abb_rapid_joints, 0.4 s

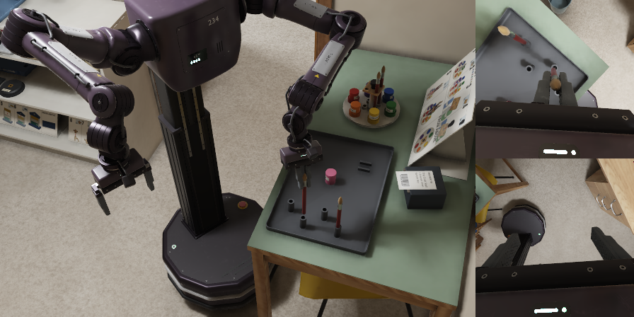R joints -10 132 8 106 -71 37 119, 424 -421 429, 0 0 -100, 0 -100 0, 110. L joints 77 31 -90 99 -72 -25 132, 511 56 206, 29 -11 -95, -35 -93 0, 12. Torso joints 914. Base. Camera 1310 -626 1447, -59 35 -73, 57 82 -8
T_ROB_R: MoveAbsJ [-10.4,131.7,7.7,105.7,-71.2,37.4,118.9], vmax, fine, tool0;
T_ROB_R: g_MoveTo 110.0;
T_ROB_L: MoveAbsJ [77.1,30.6,-89.9,98.7,-71.5,-24.9,132.5], vmax, fine, tool0;
T_ROB_L: g_MoveTo 12.0;
Set_torso [914.4];
Set_base [0.0,0.0,0.0];

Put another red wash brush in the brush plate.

T_ROB_R: MoveAbsJ [-10.3,131.7,7.8,105.7,-71.3,37.4,119.0], vmax, fine, tool0;
T_ROB_L: MoveAbsJ [88.4,42.7,-94.3,110.0,-73.2,-16.2,136.7], vmax, fine, tool0;
T_ROB_L: g_MoveTo 8.6;
